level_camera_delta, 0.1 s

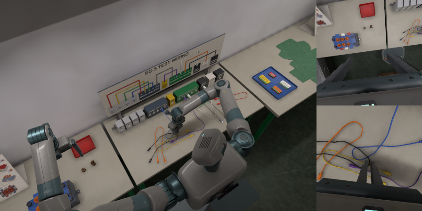R 78 1475 785, 0 100 0, 75 0 67, 11. L -465 971 374, 0 100 0, 85 0 53, 128. Base. Camera 1513, -3 82 57, 100 4 0

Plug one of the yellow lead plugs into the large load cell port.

R498519502500499500500 L500500500 B500500500
